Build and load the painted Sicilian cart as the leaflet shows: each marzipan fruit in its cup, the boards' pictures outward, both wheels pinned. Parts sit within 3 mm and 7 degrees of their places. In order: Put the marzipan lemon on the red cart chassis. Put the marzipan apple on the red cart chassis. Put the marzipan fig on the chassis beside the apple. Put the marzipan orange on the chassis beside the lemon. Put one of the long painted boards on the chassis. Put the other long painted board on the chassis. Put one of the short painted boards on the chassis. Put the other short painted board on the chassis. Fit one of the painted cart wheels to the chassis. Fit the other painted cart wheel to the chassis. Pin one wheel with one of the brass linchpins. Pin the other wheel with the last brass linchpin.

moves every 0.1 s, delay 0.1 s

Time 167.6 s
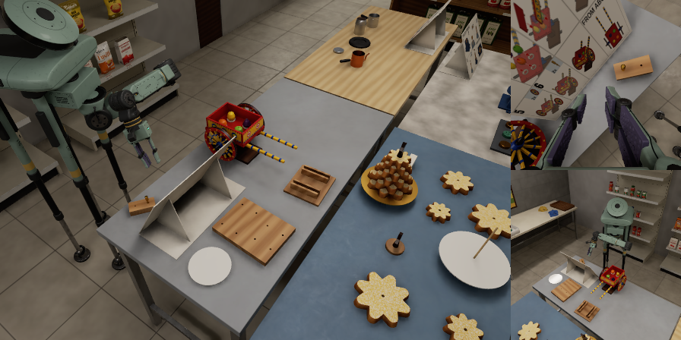C545 R405750503531589466406524476030e412712609

R485530467484476511500e509506478
R487526472487481509500e508507480
R490522477490487506500e507507483
R493517483493492504500
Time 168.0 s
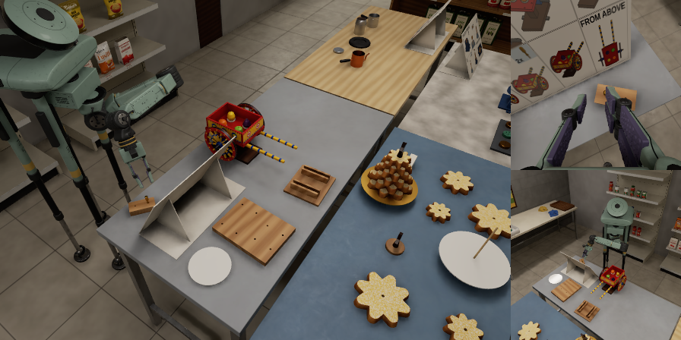C545 R400762491530586459415505447031e416714600

R495511489495495503500
R498505495
hold
hold
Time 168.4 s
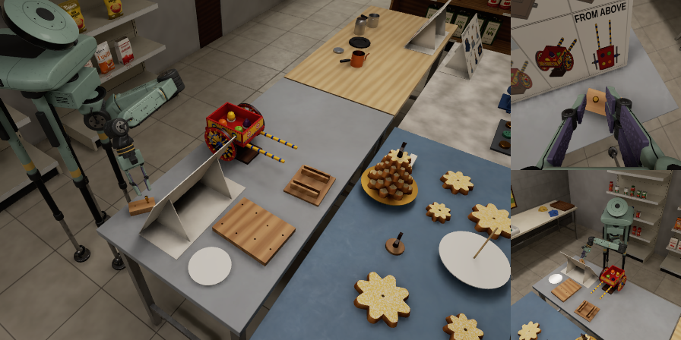C545 R399765488530585457418500443031e417716597

hold
R500506500
R500512500
R501516500
R500518501
